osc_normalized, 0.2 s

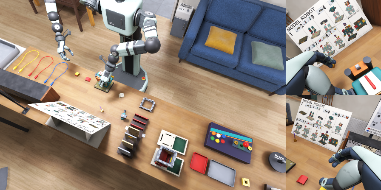R 449 -218 204, -1 58 -82, 100 0 -1, 36, tips 13 15 105, 19 64 105, 5 63 106, -8 34 55. L 506 80 164, 0 -25 -97, -100 -9 2, 66, tips 13 0 104, 20 -78 106, 6 -78 105, -8 -34 55. Base. Camera 964 521 1154, -43 -13 -89, -40 91 6

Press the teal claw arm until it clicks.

[0.000, 0.000, 0.000, 0.000, 0.000, 0.000, 0.10, 0.000, 0.000, 0.000, 0.000, 0.000, 0.000, 0.000, 0.000, 0.000, 0.000, 0.000, 0.000, 0.001, -0.003, 0.004, 0.000, 0.000, 0.000, -0.56, 0.000, 0.000, 0.000, 0.000, 0.000, 0.000, 0.000, 0.000, 0.000, 0.000, 0.000, 0.000, 0.000, 0.000, 0.000]
